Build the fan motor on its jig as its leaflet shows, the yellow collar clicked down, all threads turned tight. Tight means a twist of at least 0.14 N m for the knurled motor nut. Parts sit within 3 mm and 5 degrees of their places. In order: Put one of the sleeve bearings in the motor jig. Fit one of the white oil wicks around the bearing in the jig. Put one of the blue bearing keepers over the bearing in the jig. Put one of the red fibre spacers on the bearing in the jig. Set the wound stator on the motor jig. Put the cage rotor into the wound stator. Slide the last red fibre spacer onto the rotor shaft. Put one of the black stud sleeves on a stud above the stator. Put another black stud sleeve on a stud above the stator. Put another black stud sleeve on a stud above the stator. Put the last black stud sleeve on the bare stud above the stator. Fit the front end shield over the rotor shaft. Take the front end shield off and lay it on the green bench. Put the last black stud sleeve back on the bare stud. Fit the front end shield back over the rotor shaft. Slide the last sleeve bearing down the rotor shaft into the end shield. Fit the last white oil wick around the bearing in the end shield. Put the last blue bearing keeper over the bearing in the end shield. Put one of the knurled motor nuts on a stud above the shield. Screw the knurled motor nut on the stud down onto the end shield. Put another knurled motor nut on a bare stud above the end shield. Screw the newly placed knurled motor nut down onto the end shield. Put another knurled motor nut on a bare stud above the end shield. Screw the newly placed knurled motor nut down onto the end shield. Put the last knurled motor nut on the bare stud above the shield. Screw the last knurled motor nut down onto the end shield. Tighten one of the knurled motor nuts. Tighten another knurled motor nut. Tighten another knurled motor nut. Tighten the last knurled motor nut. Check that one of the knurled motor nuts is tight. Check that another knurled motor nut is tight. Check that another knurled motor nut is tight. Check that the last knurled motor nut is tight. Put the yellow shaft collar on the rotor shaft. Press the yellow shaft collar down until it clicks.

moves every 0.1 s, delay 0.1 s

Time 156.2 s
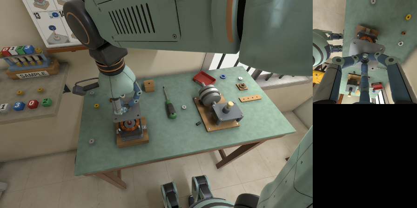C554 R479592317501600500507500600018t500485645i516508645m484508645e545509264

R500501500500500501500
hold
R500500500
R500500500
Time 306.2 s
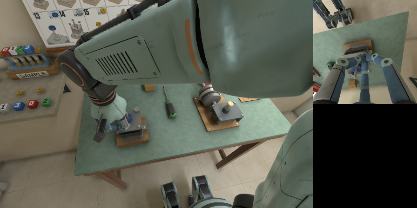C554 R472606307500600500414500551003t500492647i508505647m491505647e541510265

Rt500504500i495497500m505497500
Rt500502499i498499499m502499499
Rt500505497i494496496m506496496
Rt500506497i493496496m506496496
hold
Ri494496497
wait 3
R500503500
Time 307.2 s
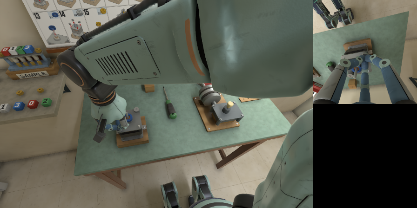C554 R472606307500600500414500551000t500494647i506504647m493504647e541510265

R500506500500504500500
R500508500500523500500
R500508500501543500500t500507497i492495496m507495496
R500508500500552499500t500510495i488493493m511493493
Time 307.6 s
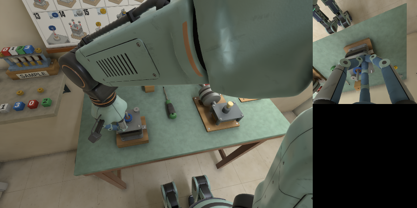C554 R472607307499600500435499576000t500494647i506504647m493504647e541510266

R500508501500555499500t500511494i487492492m513492492
R500508501500555499500
R501508501500555500500
R501508501500555500500t500510495
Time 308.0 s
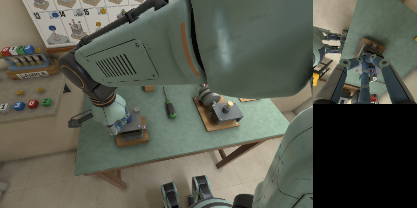C554 R472607307499600500510500599000t500494647i506504647m494504646e541510266

R501508501500555499500m512493493
R501508501500555499500
R501508501500555499500
R501508500500555499500
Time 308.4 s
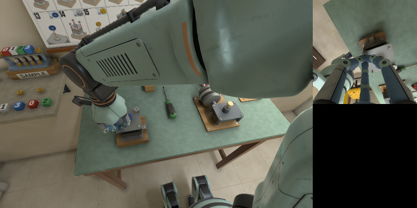C554 R472607307499600500579501561000t500494647i506504647m494504647e541510266

R501508500500555499500
R501506500500555499500
R501503500500548499500
R501501500500509499500
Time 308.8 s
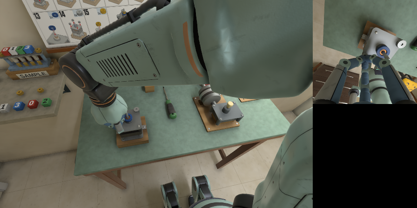C554 R472607307499600500599501488000t500494647i506504647m494504647e541510265

R501499500500466499500
R501499500500445499500
R500499500500442500500
R500499500499441500500
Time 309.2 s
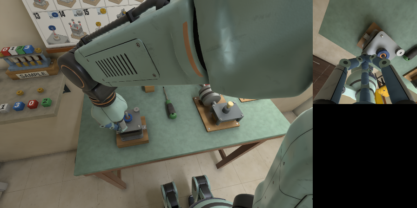C554 R472606307500600500586500552000t500494647i506504647m494504647e541510265

R500500500499441500500
R500500500500441500500
R500500500500441500500
R500500500500441500500
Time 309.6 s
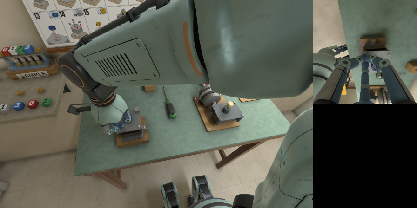C554 R472606307500600500515500599000t500494647i506504647m494504647e541510265

R500500500499441500500t500505498i494496497m505497497
R500500500499441500500t500504498i495497497
R500500500500442500500
R500500500500442500500m505497497
